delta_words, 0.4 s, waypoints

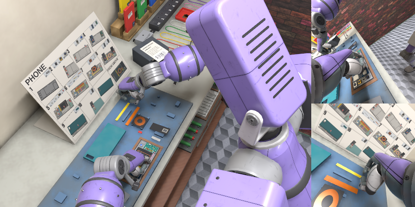R -105 1024 838, 0 100 -1, -85 1 52, 4, tips 17 33 106, 18 61 108, 7 44 74, -10 41 66. L -68 1028 523, -1 100 -2, -47 -3 -88, 0, tips 33 -78 94, 29 -110 121, 5 -40 64, -10 -38 59. Base. Camera 1057, 0 78 63, 100 0 0

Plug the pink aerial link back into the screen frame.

R left 2 down 2 away 4 tipaway 0 close 1t500500500i500499500m500500500r500500500 L down 1 tipaway 0t500499500i500502500m500500500r500500500 B500500500
